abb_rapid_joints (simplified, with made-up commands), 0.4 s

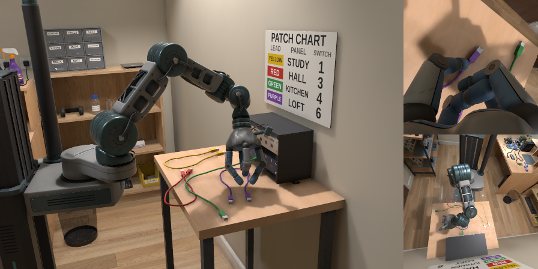R joints 48 -69 36 94 50 55 168, 553 -167 899, -7 -50 -86, -99 14 0, 17, tips 0 -18 158, -15 0 130, 0 18 157, 23 0 97. Torso joints 563. Base. Camera 234 -1149 1372, 18 94 -30, 98 -20 -4
MoveAbsJ [48.4,-68.7,36.4,93.5,49.9,54.8,168.1], v10, fine, tool0;
g_MoveTo 16.9;
Set_thumb [0.0,-17.7,157.7];
Set_index [-14.5,0.0,129.7];
Set_middle [0.0,18.2,157.4];
Set_ring [22.8,0.0,97.0];
Set_torso [563.2];
Set_base [0.0,0.0,0.0];

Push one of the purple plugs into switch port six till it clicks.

MoveAbsJ [41.1,-66.3,45.0,94.2,62.8,49.1,166.2], v100, fine, tool0;
g_MoveTo 16.2;
Set_thumb [0.0,-17.5,157.7];
Set_index [-17.8,0.0,126.8];
Set_middle [0.0,18.1,157.5];
Set_ring [23.5,0.0,98.3];
Set_base [0.1,0.0,0.0];
